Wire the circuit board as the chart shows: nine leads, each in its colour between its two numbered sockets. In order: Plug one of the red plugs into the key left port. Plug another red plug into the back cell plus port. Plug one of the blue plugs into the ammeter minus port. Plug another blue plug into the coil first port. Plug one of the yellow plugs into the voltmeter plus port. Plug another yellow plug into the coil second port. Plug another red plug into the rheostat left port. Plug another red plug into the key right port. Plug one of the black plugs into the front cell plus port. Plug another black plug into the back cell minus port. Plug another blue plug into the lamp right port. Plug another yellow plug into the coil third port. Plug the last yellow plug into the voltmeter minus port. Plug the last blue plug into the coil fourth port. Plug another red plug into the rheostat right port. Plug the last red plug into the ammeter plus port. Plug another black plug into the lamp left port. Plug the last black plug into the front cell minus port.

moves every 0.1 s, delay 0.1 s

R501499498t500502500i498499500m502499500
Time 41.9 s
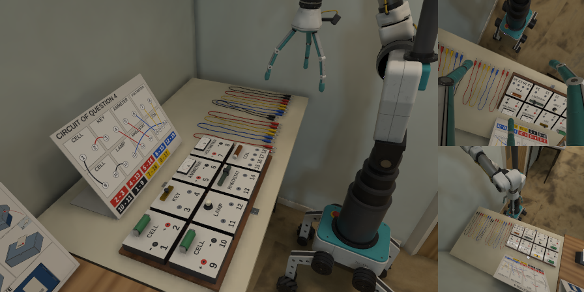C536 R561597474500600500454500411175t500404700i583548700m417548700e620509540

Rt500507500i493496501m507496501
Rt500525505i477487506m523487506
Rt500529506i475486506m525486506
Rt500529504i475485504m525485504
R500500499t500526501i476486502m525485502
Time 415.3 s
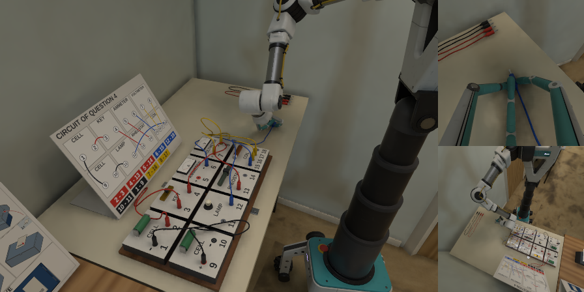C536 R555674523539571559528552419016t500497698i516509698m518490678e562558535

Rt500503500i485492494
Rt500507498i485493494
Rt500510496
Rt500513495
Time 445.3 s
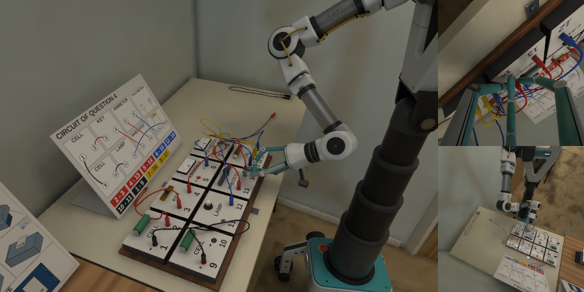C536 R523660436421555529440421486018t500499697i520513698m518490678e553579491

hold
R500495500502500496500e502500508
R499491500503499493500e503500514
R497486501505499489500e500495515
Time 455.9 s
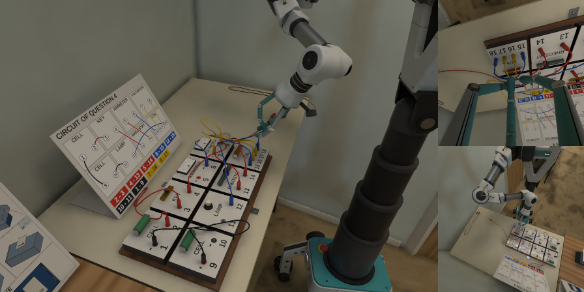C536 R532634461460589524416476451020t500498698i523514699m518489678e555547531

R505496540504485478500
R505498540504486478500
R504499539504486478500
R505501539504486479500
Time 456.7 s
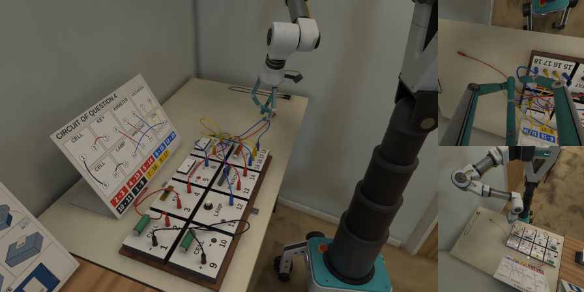C536 R538636486497597524436517425020t500498698i523514699m518489678e567530548

R505509537505486479500
R505510537505486479500
R505512537504485478500
R505515537504485478500
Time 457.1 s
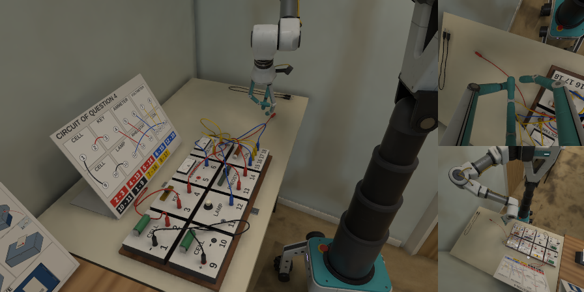C536 R540639499515594530454533418020t500498698i523514699m518489678e568528549

R505518536504485479500e492505492
R505521536505485479500e489508489
R505524536505485479500e490516489
R505528536505485479500e493527490
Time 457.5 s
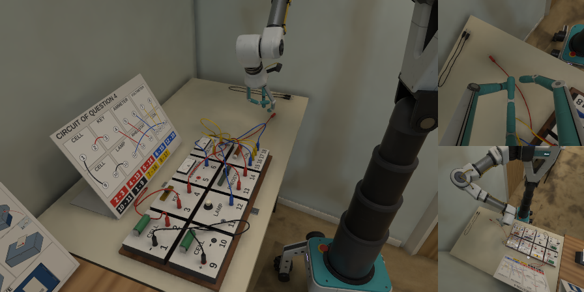C536 R543645511531587537478545414020t500498698i523514699m518489678e565530546

R506531537504486479500
R507536539504486479500
R508538541504486480500
R508539539504488484500e498536488
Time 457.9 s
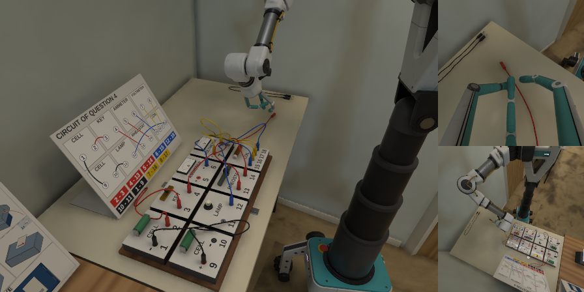C536 R546656525545577546502551414020t500498698i523514699m518489678e562540542

R508538536503490488500e505538493
R508534529e507531497
R508528521
R505518511
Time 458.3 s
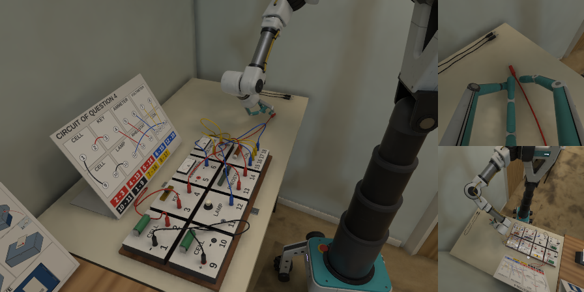C536 R548667535549570552515552416020t500498698i523514699m518489678e563550539

hold
hold
hold
R501499499
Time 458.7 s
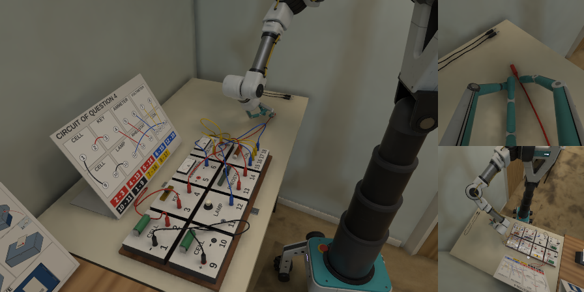C536 R549669537548570552515552416020t500498698i523514699m518489678e563551539

hold
R504500502
R510503507
R516507512500499499500e515510511
R520510515e520514514
R519511515
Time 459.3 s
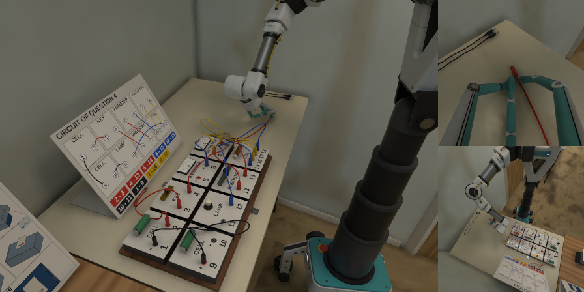C536 R552671539548570552516552416020t500498698i523514699m518489678e567553542

R514511512
R509508508
R504504503501500500500
hold
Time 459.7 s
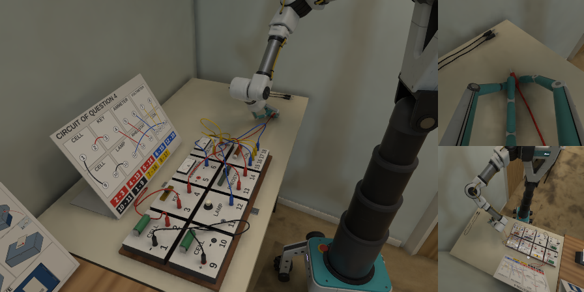C536 R556674543548570553517552416020t500498698i523514699m518489678e570556544

R502501500
hold
hold
Ri488493498
Ri485491495
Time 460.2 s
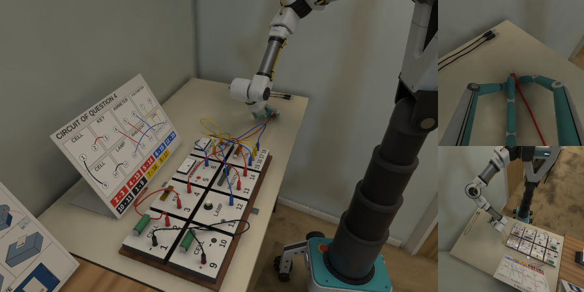C536 R556674543548570553517552416020t500498697i523513699m518489678e570556544

Rt500500501i485491495
Rt500501501i485491495
Rt500504500i485492494
Rt500507498
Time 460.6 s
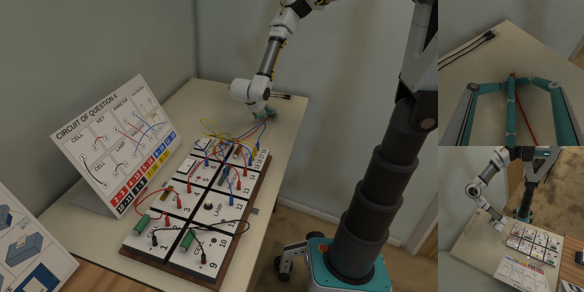C536 R556674543548570553517552416016t500495699i515508697m518489678e570556544

Rt500511495
Rt500513494
Rt500514494
Rt500516493
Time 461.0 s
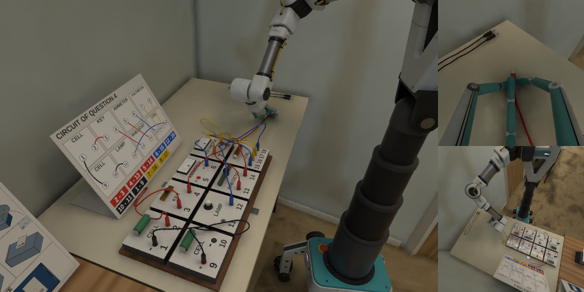C536 R556674544548569553517552416015t500496698i514509697m518489678e570556544

Rt500517493
hold
hold
hold
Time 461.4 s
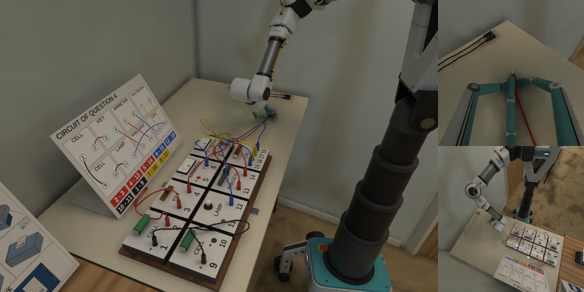C536 R556674544548569553517552417014t500499697i515511697m518489678e570556544

R500491496
R498480493499500501500
R492466484498500503500
R485456475497502505500
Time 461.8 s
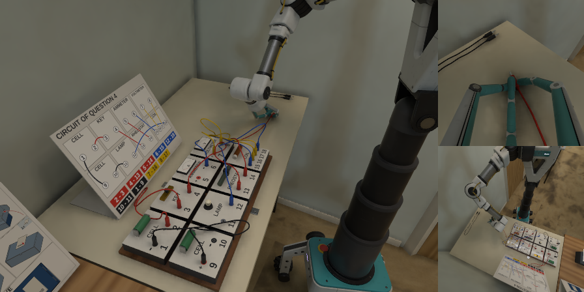C536 R556671543548570553516552416017t500503696i517512697m519491678e570553546

R479451464495503509500
R475448458494505512500e500470510
R473448454492506516500e503469512
R472449452491507518500
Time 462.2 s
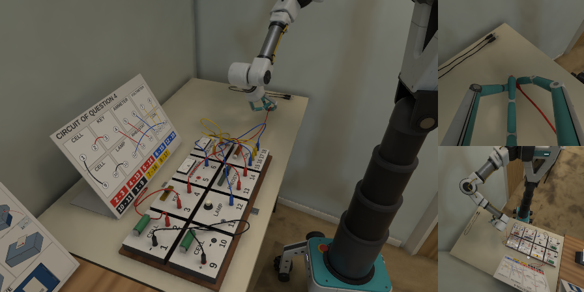C536 R548657532542577548509549413018t500504696i518510697m519491678e571544549

R472453451490507520500
R471457449489508521500
R471463449489508521500
R470469448488508521500
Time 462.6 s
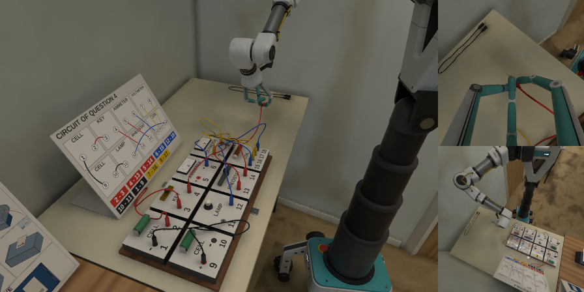C536 R538643516526590536492539408018t500505695i519509697m519491678e573537552

R470475448488508521500e502492503
R470479449488508522500
R471484449488508522500
R472488448489507522500
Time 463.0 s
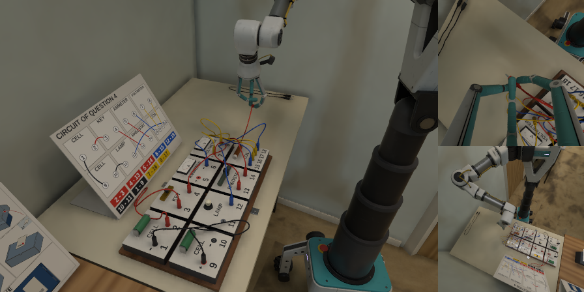C536 R526636499507597523476524406018t500505695i519509697m519491678e572536552

R471492447489507522500
R471495447488507522500
R470498446488508522500
R470499446488508522500e493521489
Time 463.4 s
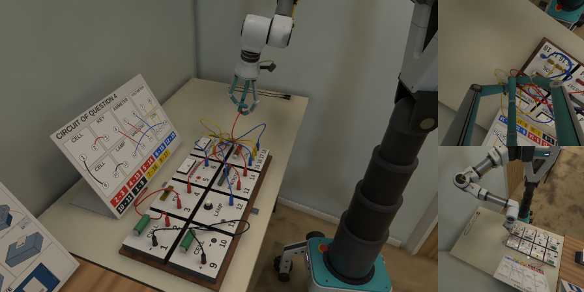C536 R515634482485598511465505407018t500505695i519508697m519491678e570540549

R470500444488507522500e490524484
R469500443488507522500e489527481
R468501441488507522500e488532476
R466502439488507522500e487536471
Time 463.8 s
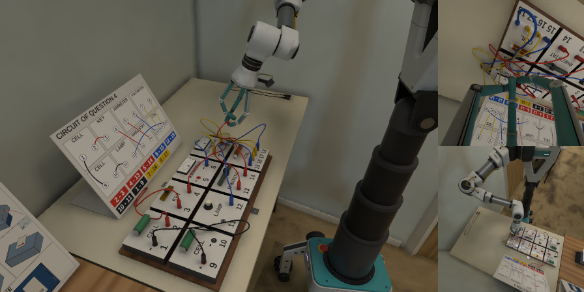C536 R503634464463593502458485410018t500505695i519508697m519491678e565549543

R465505438489507522500e486539465
R465510438490507521500e486541461
R469520444491506519500e491544460
R474530453492505516500e497544463
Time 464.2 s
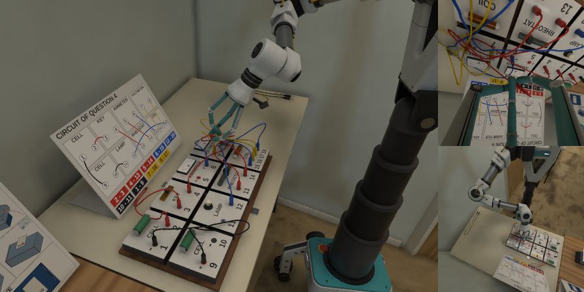C536 R490635445442582496457465417018t500505695i519508697m519491678e560561530

R483539468494503512500e504539472
R491542481496502508500e507532481
R497538492
R500531497
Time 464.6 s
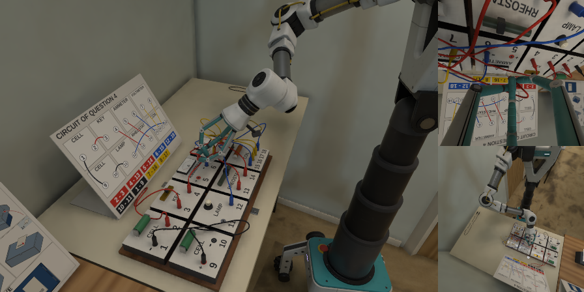C536 R483647434433574494458455421018t500505695i519508697m519491678e561572521

R501519498
hold
hold
hold
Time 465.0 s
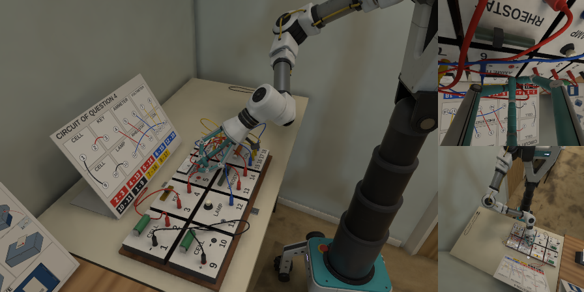C536 R483653434432573493459454421018t500505695i519508697m519491678e562575520

hold
R500500501493500498500
R499500503486500496500
R499501505481500494500
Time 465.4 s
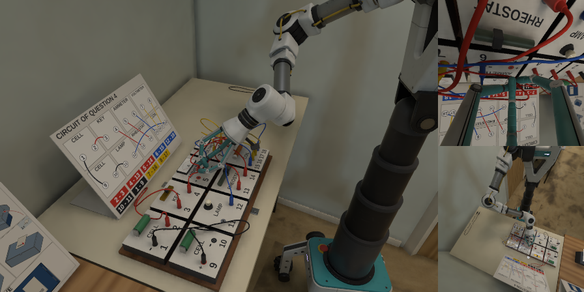C536 R483654434433573489458450424018t500505695i519508697m519491678e563575523

R499500505479499494500
R499501504479499494500
R499502504480500494500e517498523
R499502503482500495500
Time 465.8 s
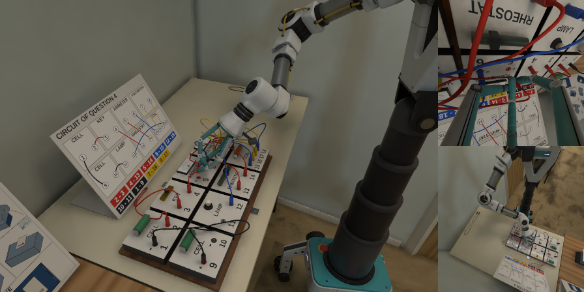C536 R483654434438573472454437437018t500505695i519508697m519492678e569575531

R499502503484500495500
R500502502485499496500
R500503502487500496500
R500502502489500497500
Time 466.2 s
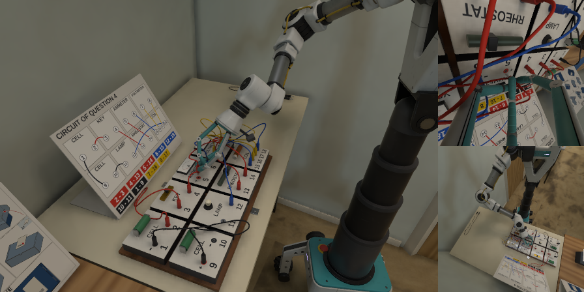C536 R483655435441571460451430448018t500505695i519508697m519492678e573575535

R500501501492500498500
R500501501495500499500
hold
R500499499
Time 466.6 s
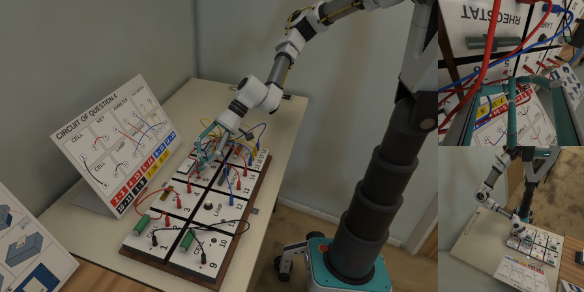C536 R483656435443569455450427453018t500505695i519508697m519492678e575576536

hold
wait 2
R502499498498501500500
R503499498497503501500
R503500498496503501500
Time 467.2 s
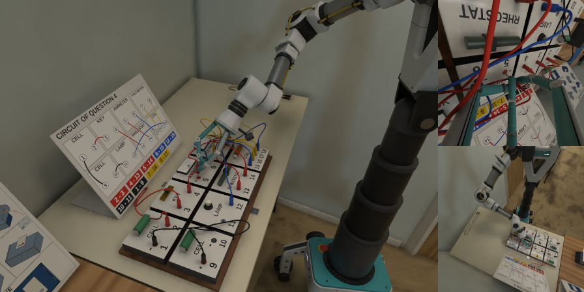C536 R483656435442568454449426455018t500505695i519508697m519492678e576577536

R504501498497503501500
R502501499
R502503499
R500503499
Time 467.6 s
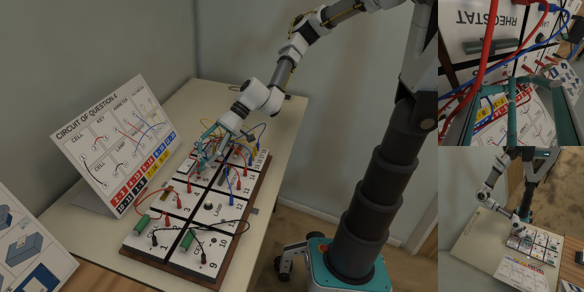C536 R483656435441566454449425459018t500505695i519508697m519492678e579580536

R501503498
R501503498
R501504499
R501506500
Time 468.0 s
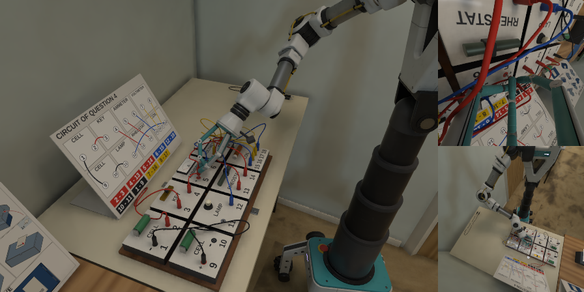C536 R483657434440566454449425459018t500505695i519508697m519492678e579581535

R502508500
R502508500
R502507500
Rt500492503
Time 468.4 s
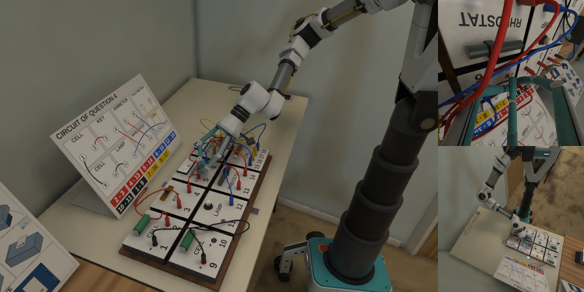C536 R483659434440565454449424459021t500507694i519510697m520493678e580582535

hold
Rt500488504
R502503499t500485505
Rt500482506
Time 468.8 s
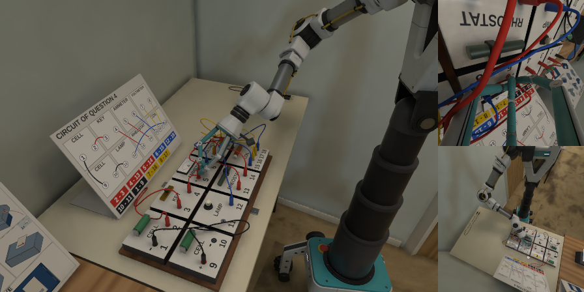C536 R483659435440565454449424459016t500498697i519508697m519490678e580582535

R501499499500500500500t500485505
Rt500499501
Rt500513496
hold
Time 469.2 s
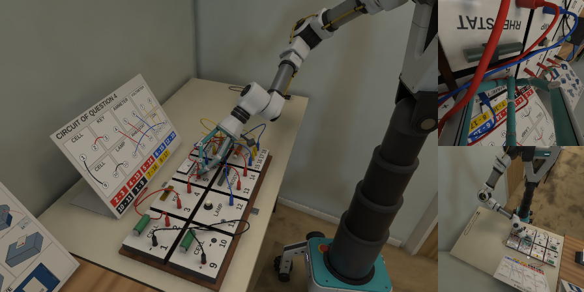C536 R484659434440565453449424459020t500487701i513507696m518489678e580582534

hold
Rt500509497
Ri487492495
hold
Rt500501500i508505499
Rt500501500i507504498
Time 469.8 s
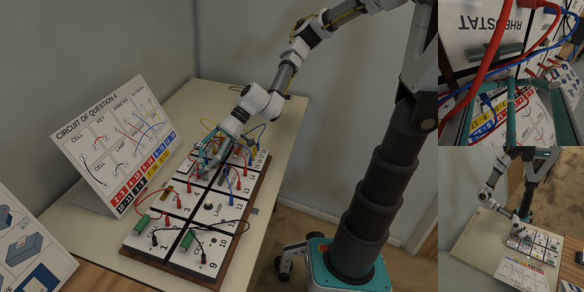C536 R484660434440566453449424459019t500489701i513509696m518489678e580582535

Rt500499500i507504498
Rt500499500i508506499
Ri507506501
Ri501501502
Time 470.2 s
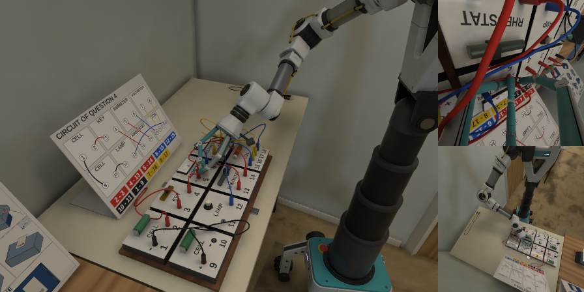C536 R483659435440565454449424459027t500489701i523515694m518489678e580582535

Ri496496503
Ri495495503
Ri498497503
hold
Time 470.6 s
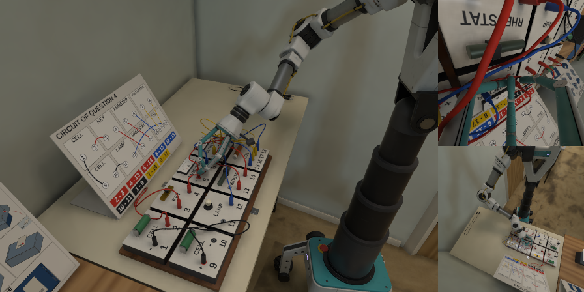C536 R483659435440565454449424459025t500489701i521513698m518489678e580582535

hold
hold
R500496499505500503500
R500493498510501505500
R501490497515501507500
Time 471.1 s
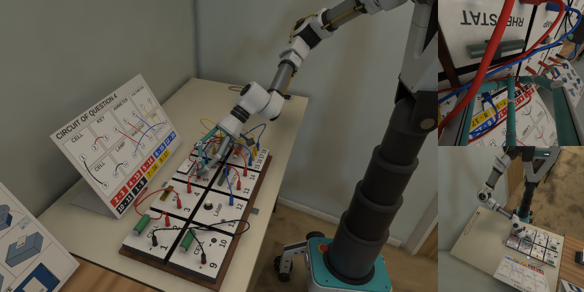C536 R483659435439566456451425456025t500489701i522512699m518489678e580582534

R501489496516501507500
R501489496517501508500
R501490495517501508500
R502492495517501508500
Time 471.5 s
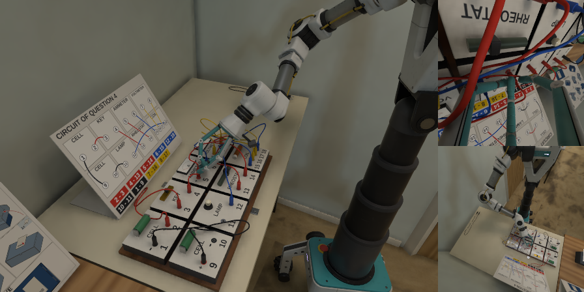C536 R482656435433567469456430443025t500489701i521512699m518489678e577583531

R502494494516501507500
R502495496512501505500e491501489
R501497497507501503500e494499494
hold
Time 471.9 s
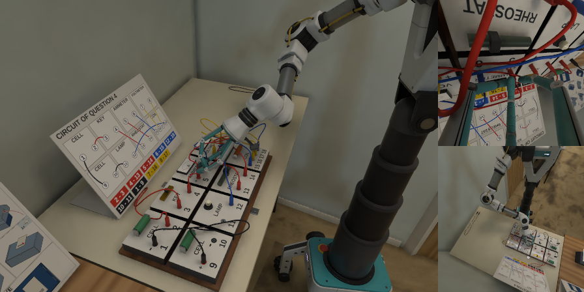C536 R483655434429567479460437434025t500489701i521512699m518489678e574583527

hold
hold
R501499499
Rt500510497
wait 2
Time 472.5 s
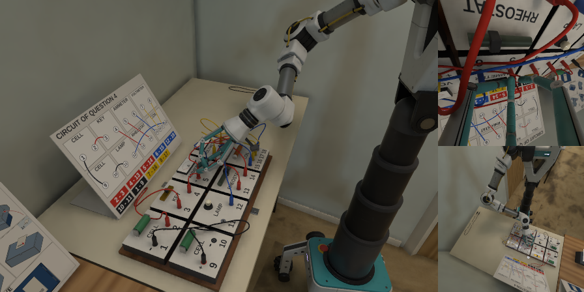C536 R482654435428567480460437434021t500495699i521512699m518489678e574583527

hold
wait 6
Ri488494496
hold
Ri488493496
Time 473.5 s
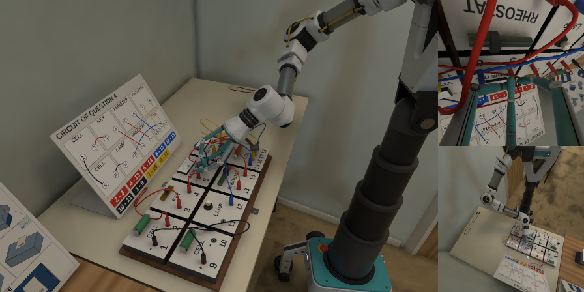C536 R483655434428567480460437434013t500499698i514508697m518489678e574583527

Ri489493496
Ri489493496
hold
hold
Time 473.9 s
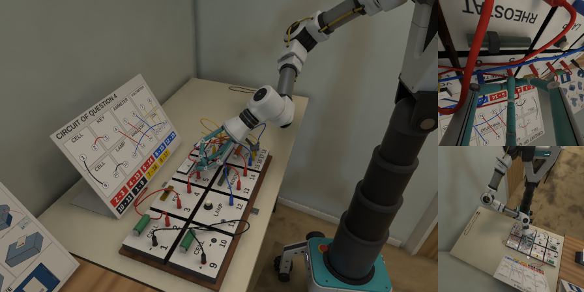C536 R483654434428567480460437434012t500498697i512507696m518489678e574583527

Rt500501499
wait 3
R501500500t500501500
R501500499t500502500
R502502498
R502504497t500503500
R502505497
R502506498
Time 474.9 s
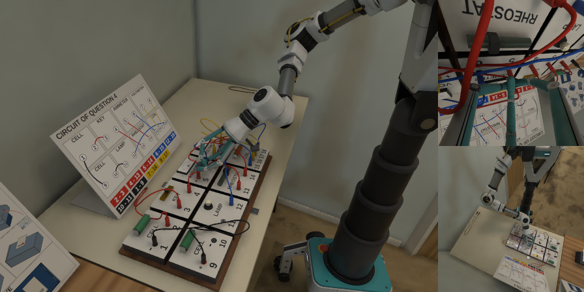C536 R483655434428567480460437434011t500499698i511508696m518489678e574584526

R502507498
R502508498
R502509498t500496500
R502510498t500493500
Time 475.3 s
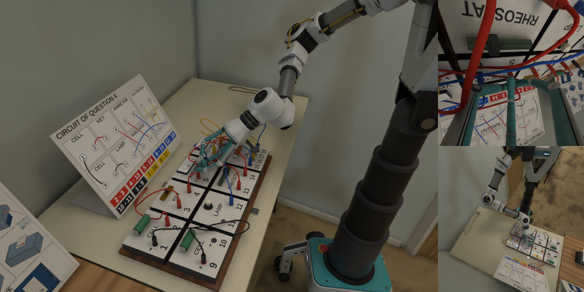C536 R483656434428566480460436434012t500501697i512510697m519490678e574584526

R503511498t500490501
R503512498t500488503
R503513498t500487505
R503513499t500488506
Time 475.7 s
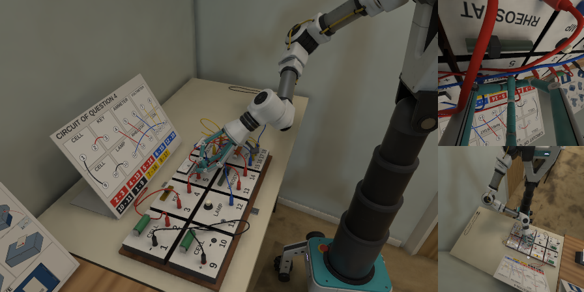C536 R483657434428566480460436434012t500499695i511509696m518490678e574585525

R503511499
R503510499t500499504
R502507498t500498505
R501503498t500496505
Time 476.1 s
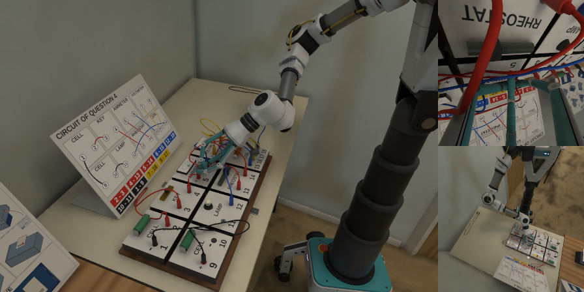C536 R483658434427566480460436434014t500502696i512512697m519490678e575586525

R500499497t500490506
R500497497t500486505
R501498498t500483503
hold
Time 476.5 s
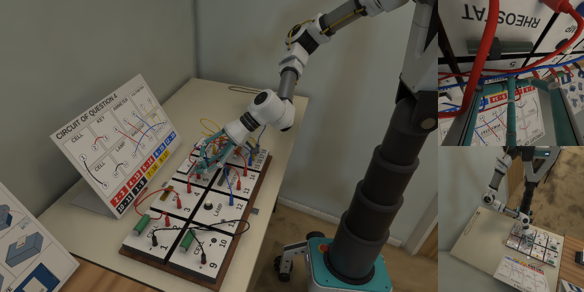C536 R483656434428566480460436434012t500498700i512508697m518490679e574585525

R502501500
hold
hold
Rt500514496i506503500
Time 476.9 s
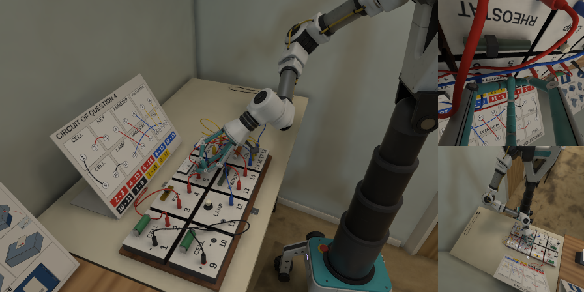C536 R483657433428567480460437434018t500486701i510506696m518490679e574585525

Rt500514496i515505500
Rt500514495i515504499
Rt500509496i515505499
Rt500501499i504503501
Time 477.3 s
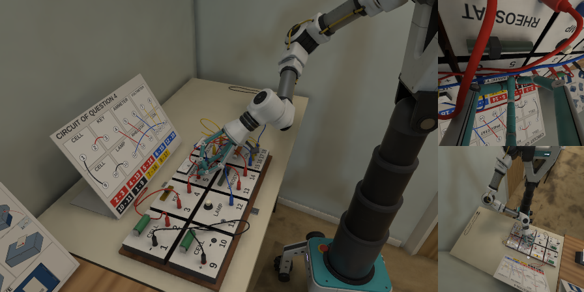C536 R483657434428567480459437434019t500501697i524510695m518490679e574585526

Rt500498501i499502503
Rt500496501i495501503
Ri497500502
Rt500497501i498500501
